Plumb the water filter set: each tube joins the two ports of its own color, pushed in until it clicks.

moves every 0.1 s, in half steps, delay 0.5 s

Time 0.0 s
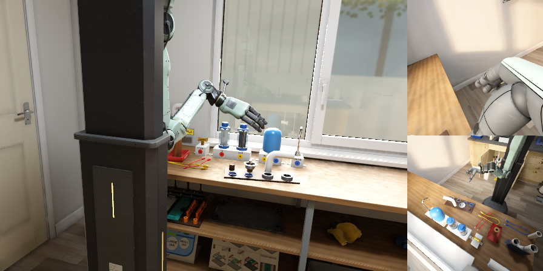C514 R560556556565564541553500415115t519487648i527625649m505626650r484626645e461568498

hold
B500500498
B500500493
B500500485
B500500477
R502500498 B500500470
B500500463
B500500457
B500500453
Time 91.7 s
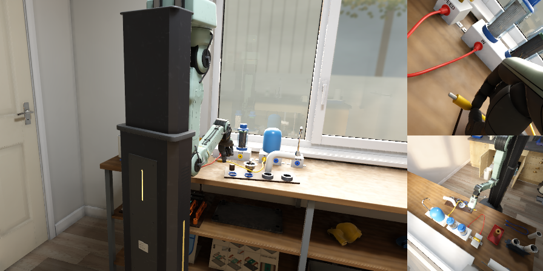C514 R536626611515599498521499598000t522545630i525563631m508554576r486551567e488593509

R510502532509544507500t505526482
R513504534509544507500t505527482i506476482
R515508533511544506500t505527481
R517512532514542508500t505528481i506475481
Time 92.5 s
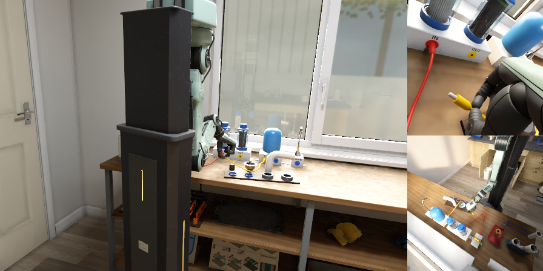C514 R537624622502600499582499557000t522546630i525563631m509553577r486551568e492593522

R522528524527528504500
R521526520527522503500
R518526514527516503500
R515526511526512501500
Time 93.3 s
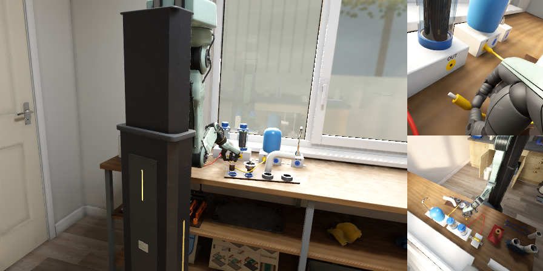C514 R546634636499594533600500505000t522546630i525563631m509554576r486551567e494592528

R500504500502500499500m499500500
Ri503485490m500499501r500500501
R500500500m500499502
Rt502516491
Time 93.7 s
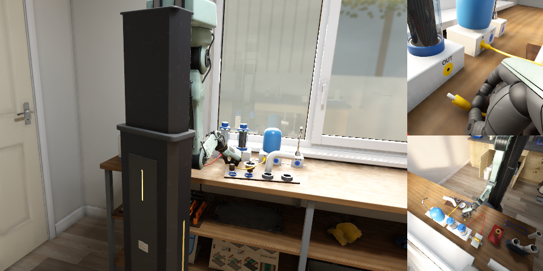C514 R549638639501587549600500498000t521546630i525563631m509554576r486552567e494593525

Rt502515491i502486491
hold
R503498501498502501500
R508490503493512503500
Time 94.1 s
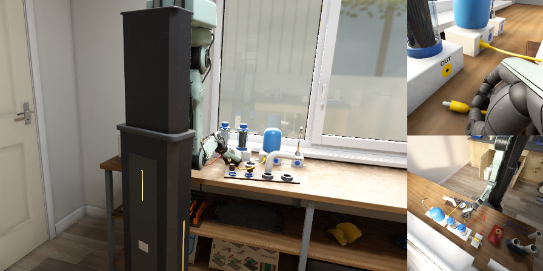C514 R550639639502585553600500496000t522546630i526563632m508555574r486552566e493593524

R511480506488522507500
R516476507484526508500t502516491i502485490r500499501
R517478506482526509500t502519488i502482487
R517482506482526509500t503522486i503480485
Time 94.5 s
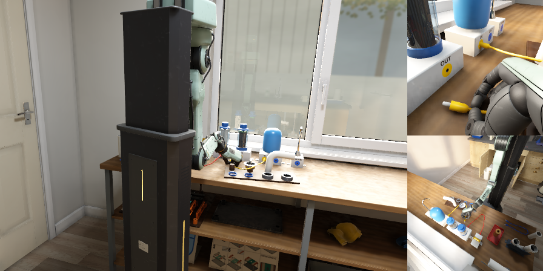C514 R550639639502585553600500496000t522546630i526563632m508554575r486552566e493593524

R520488507482528509500t504524484i505478483
R523490508482528509500t505526482i505476481
R520490507484524508500t505529480i506474479
R512494504491514504500t505527481i506475480
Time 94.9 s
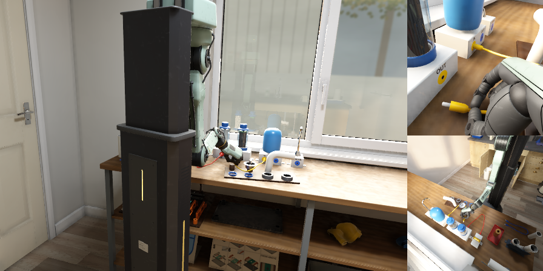C514 R552636640505589545598503482000t522546630i526563632m508554575r486552567e496591533

R504498500496506501500t504525483i505477482
Rt504521487i505480486m500501499r500501498
Rt503517490i503484489m500501498
Rt503515491i503486491m500500499r500501499
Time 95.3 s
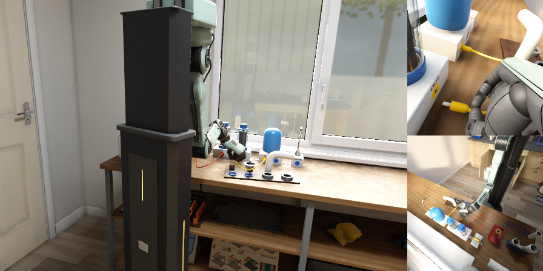C514 R557633640507595532592506461000t522546630i525563632m508554575r486551567e500586548

Rm500499501
Rr500500501
hold
hold
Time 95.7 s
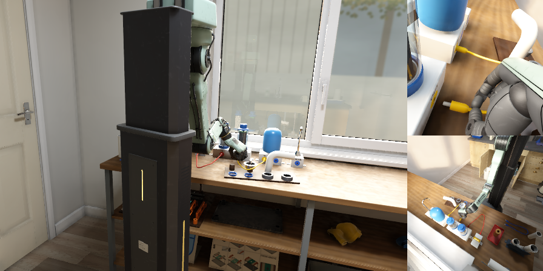C514 R558632641507596527589507455000t522546630i525564632m508554575r486552567e502584553

R501498504500502494500
R504498509501502487500
R504498511502502489500
R504498511502502493500
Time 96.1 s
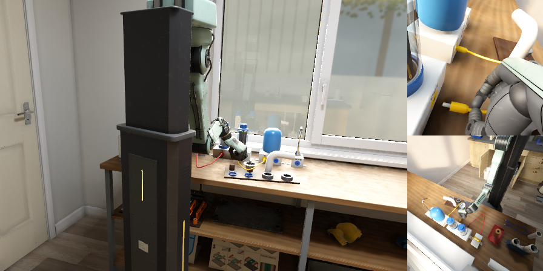C514 R558633641507596527589507455000t521546630i525564632m508554575r486553566e502584553

hold
hold
Rr500499501
hold
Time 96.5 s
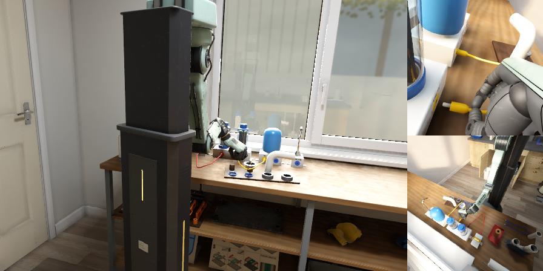C514 R559632642513595528589502454000t521546630i525564632m508554575r486552567e501584553

hold
R501500502
R501500504
R502500506
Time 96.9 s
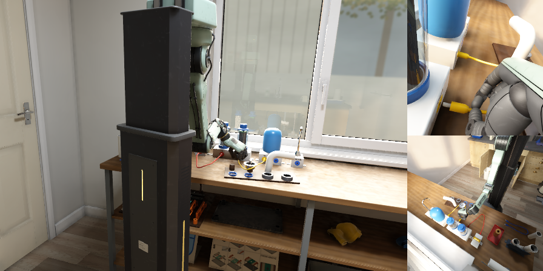C514 R560632643515595528588500453000t521546630i525564632m508554575r486552567e501583555

R501500508
R502500510
R501498508
R501498504
R501500502t503516490i503485489
Rt503519488i504482487
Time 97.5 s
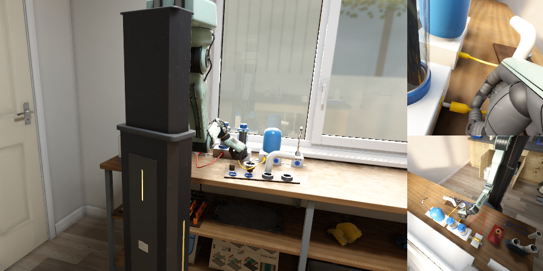C514 R560632644515595528588500453000t521546630i525564632m508554575r486551568e501583555

Rt504522486i505480485
R501500504t505525483i505477482
R501498508502500499500t505527481i506475480
R502498512504500499500t506529480i507474479
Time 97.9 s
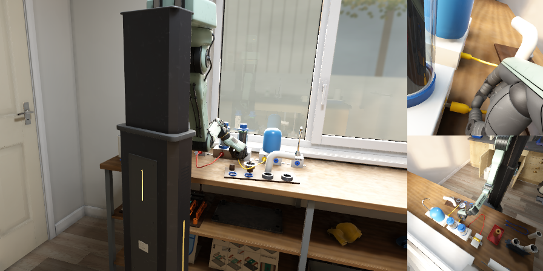C514 R560632645515595528588500453000t521546630i525564632m508554575r486551568e501582557

R504498516506500498500
R503498518505500496500
R503496520505500496500
R504496522506500498500
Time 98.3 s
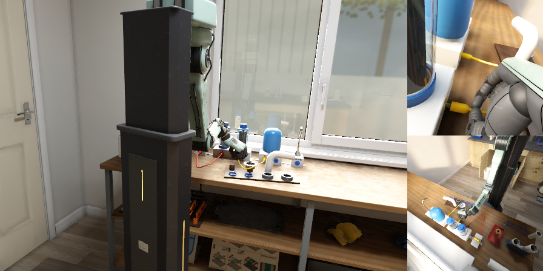C514 R561632646515595528588500453000t521546630i525564632m508554575r486551568e501582557

R505496524
R505496524504500499500
R504496522t506528479i507473478
R506494526
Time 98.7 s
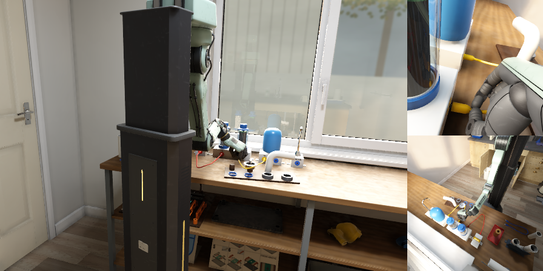C514 R561632647517594531588499453000t521547630i525564632m508554575r486551568e501582557

hold
hold
R501494515
R499496503
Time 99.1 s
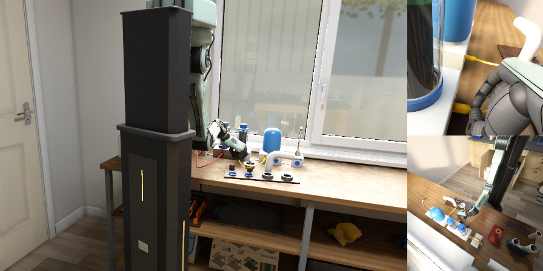C514 R561632649518593532588500453000t521547630i525564632m508554575r486551568e501582558

R499498496
R500498494
R498500494
hold
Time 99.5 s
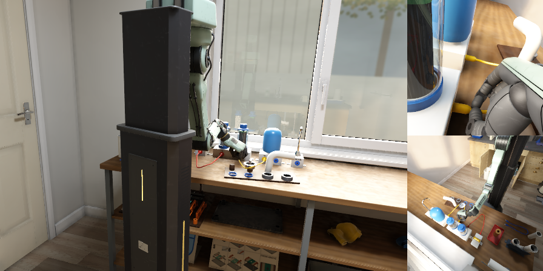C514 R561632649518593532588500453000t521547630i525564632m508554575r486551568e501582558

R499498498500500500500
hold
Rm500500501
Rt504520485i504482485m500499504r500499502
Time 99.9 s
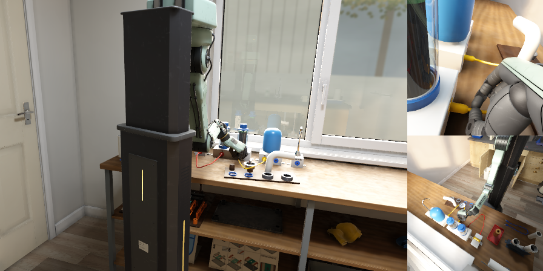C514 R561632647518593533588500453000t521547630i525564632m508554575r486551568e501583556

Rt502502495i501500495m500498509r500499506
Rt501490498i499513498m500500509r501496509
Rt501487499i498515499m500500507r500497509
Rt500487501i498514501m500500506r500499506
Rt500494501i499505501r500501503
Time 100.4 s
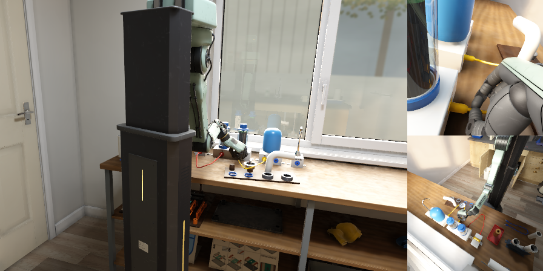C514 R561632647518593533588500453000t521547630i525564632m508554575r486551568e501583556

Rt500499500
R497496499500496500500i500499500
R487476490496478501500i500499500
R476454482494460500500
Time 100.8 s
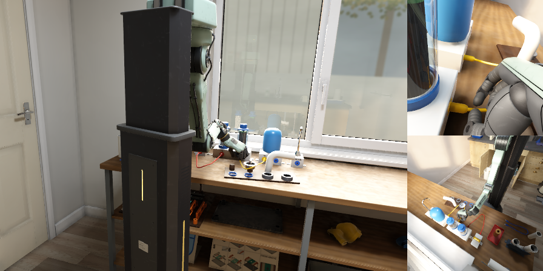C514 R561632647518593533588500453005t523540628i524574630m508553585r487548576e501583555

R460448479493452498500
R447456484493448498500
R434464491494448496500
R424470493495448491500
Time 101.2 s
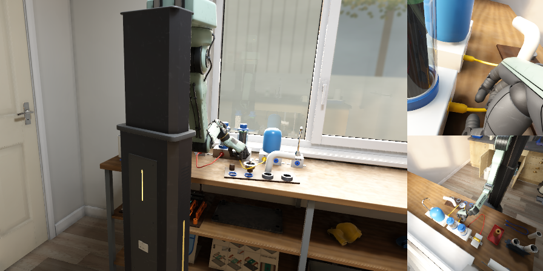C514 R561632647517593534589500454012t523534628i523579631m508552589r487549579e500583555

R422472492498448488500
R424470491499450487500
R424470491501450487500
R424472493505450485500
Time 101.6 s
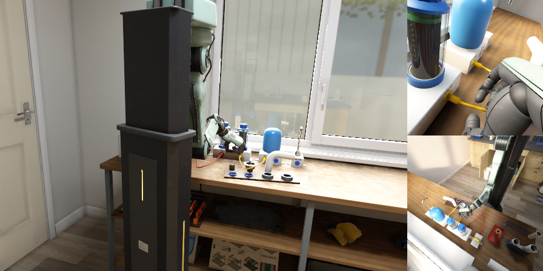C514 R552621643506594533599498488012t523534628i523578631m508552589r487549579e497588543

R424472493506450483500
R424472493507452480500
R424476493510452481500
R422480494511452483500
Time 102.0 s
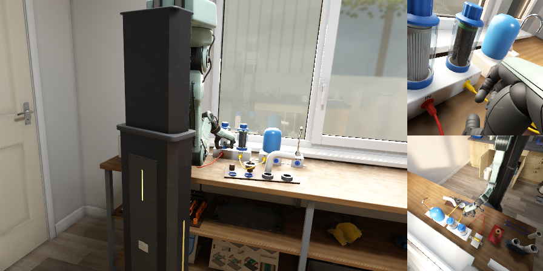C514 R535615641502595531596489527012t523534628i523578631m508552589r487549579e493592530

R421486494511452483500
R421492494510452481500
R419494495511452483500
R417496496511450483500
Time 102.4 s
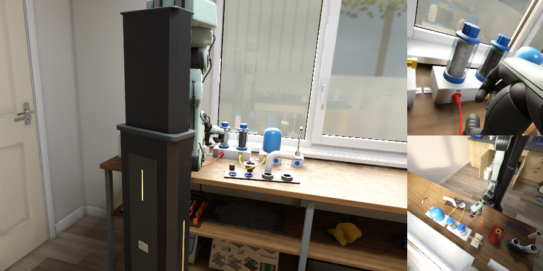C514 R520609640503594535579477556012t523534628i523578631m508552589r487549579e490593518

R415498496509450484500
R415498496507450484500
R414498495504450483500
R414498495502450484500
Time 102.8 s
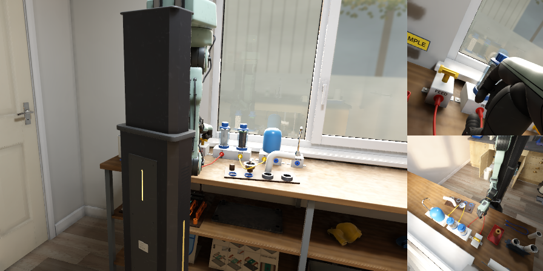C514 R500604638503590543545460580012t523534628i523578631m508552589r487549579e490593506

R413498497500450483500
R415498496497452482500
R415502496497452480500
R415508496497450480500
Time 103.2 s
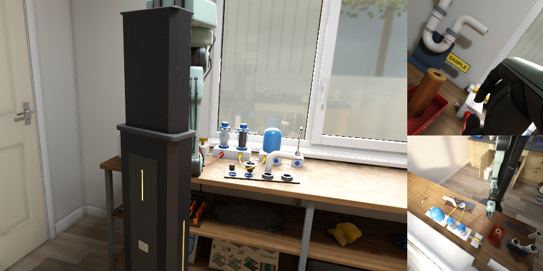C514 R481603638498587549506451587012t523534628i523578631m508552589r487549579e491593501

R417514496494452479500
R419520495494452479500
R419524495496452478500
R419526495497454475500
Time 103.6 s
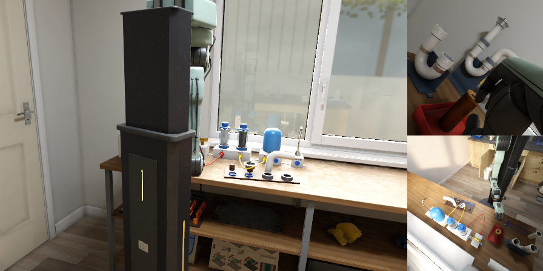C514 R464602636494587548471452583012t523534628i523578631m508552589r487549579e491593505

R419528495497452475500
R420528492498452477500
R420528492500452478500
R418528493501452480500
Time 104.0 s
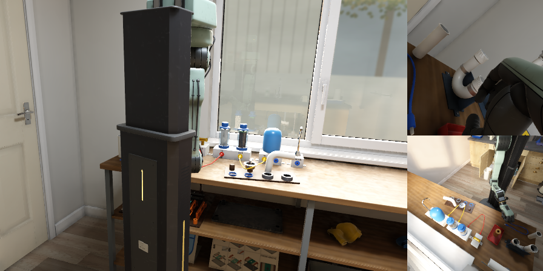C514 R443605635493590543432464564012t523534628i523578631m508552589r487549579e489593516

R418528493502452484500
R420530492506450487500
R422532494507450491500
R423532495508450493500
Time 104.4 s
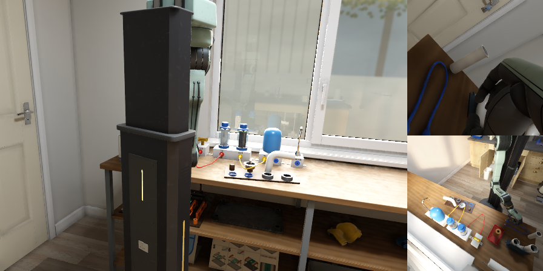C514 R425611633496591540408480535012t523534628i523578631m508552589r487549579e484592528

R426534497509450495500
R430536497508452499500
R435536497507454502500
R440534500505456502500
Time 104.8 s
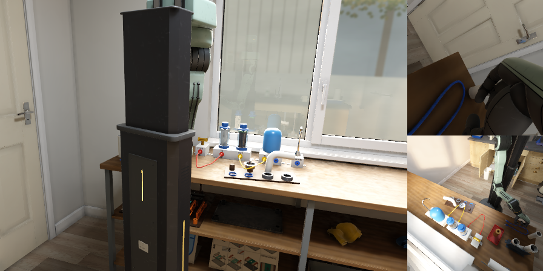C514 R407617632493591542400493498012t523534628i523578631m508552589r487549579e477589539

R463520499503472503500
R489506500
hold
hold
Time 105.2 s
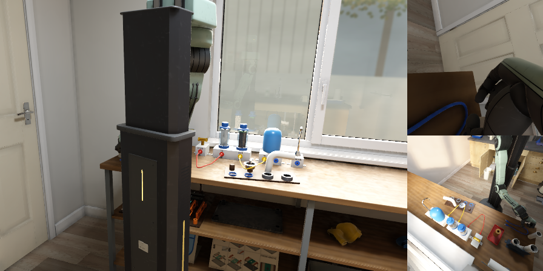C514 R392624631483589543407499464012t523534628i523578631m508552589r487549579e469584549

hold
hold
R499500503
R501500502
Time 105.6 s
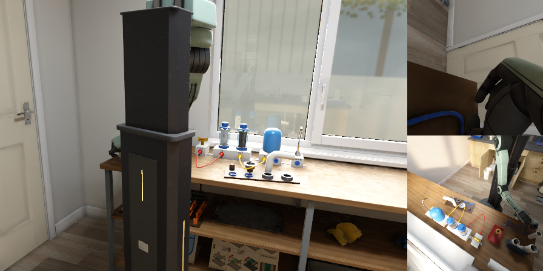C514 R380629630471587541419500441012t523534628i523578631m508552589r487549579e464580555

hold
hold
hold
R495518510
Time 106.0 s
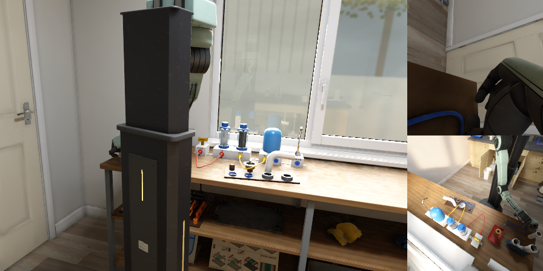C514 R381629630471587541419500442012t523534628i523578631m508552589r487549579e464580555

R491534521
R492536518
R494530513502500499500
R497524508
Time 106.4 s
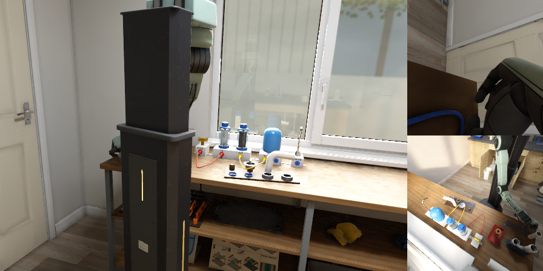C514 R381629631471587540419500442012t523534628i523578631m508552589r487549579e464580555

R498518501
R500510500
hold
hold
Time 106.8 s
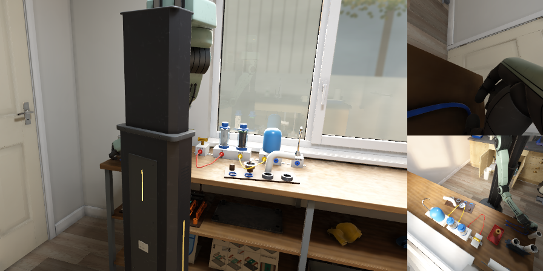C514 R379635634471587540419500442012t523534628i523578631m508552589r487549579e462578559

Rt499503501i500497501
Rt499504501i500496501
Rt500504500
Rt500503500i500495501
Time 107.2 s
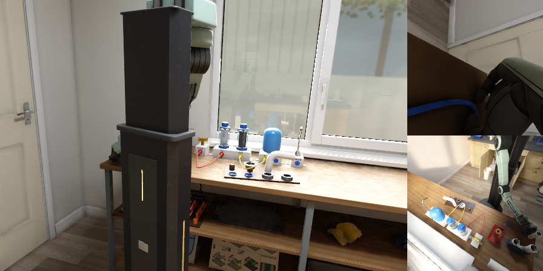C514 R379639635471586541419500442012t523534628i523578630m508552589r487549579e461577560

Ri500495500
Rt500502500i501495500
Rt500502500i501495500
Rt500503500i501495501
Rt500504500i500496501
Rt500504500i500496501
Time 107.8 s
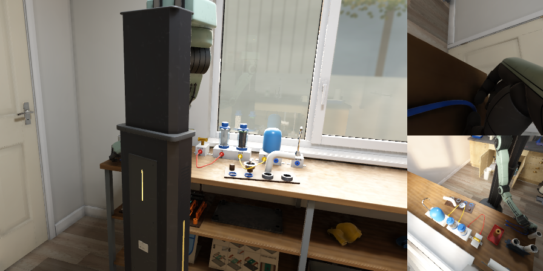C514 R378639635471586541419500442007t522538629i524575630m508552589r487549579e461577560

Rt500504499i500495500
Rt500504499
Rt500505499i501495500
Rt501505497i501496498
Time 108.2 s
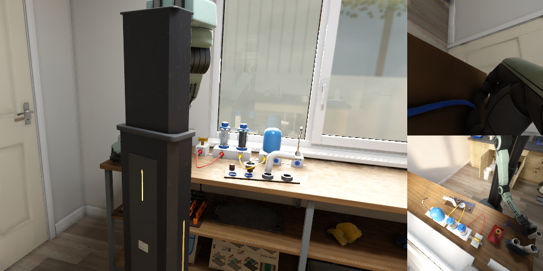C514 R378639635471586541419500442001t522541629i525569630m508552589r487549579e461577560

Rt502515491i503486491m500500497r500500497
Rt504525484i505477484m500500496r500500496
R502502499t504527482i505475482
R502492499i505476483m500500496r500500497
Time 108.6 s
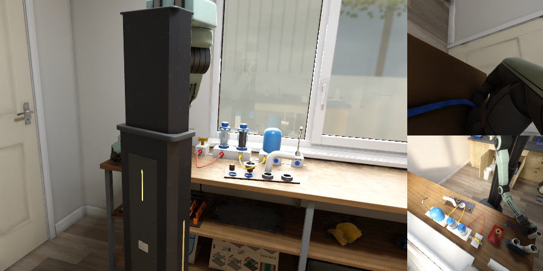C514 R378638635471586541419500442000t522543629i525566631m508552589r487549579e461577560

R504478499m500500496r500500497
R506462500t503523486i504479486m500500496r500500497
R506466498t503519489i504482489m500500496r500500497
R504482499t502515492i503486492m500500496r500501497
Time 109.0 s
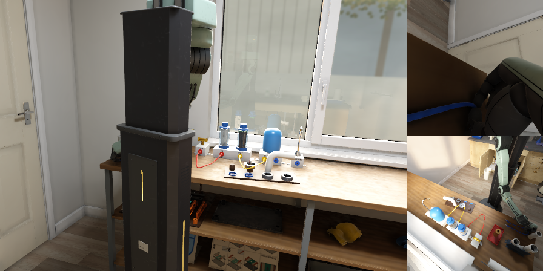C514 R378639635471586541419500442000t522545628i525565630m508552587r487549578e461577560

Rt502513493i502488493r500501497
Rm500500497r500501497
Rm500501497r500501497
hold
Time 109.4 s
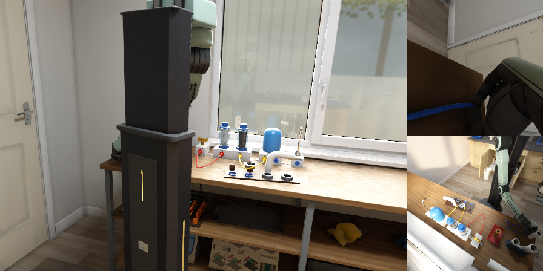C514 R379635635471586541419500442000t522546628i525564630m508552582r487549574e462578559

Rm500501499r499502499
R499500498
hold
hold
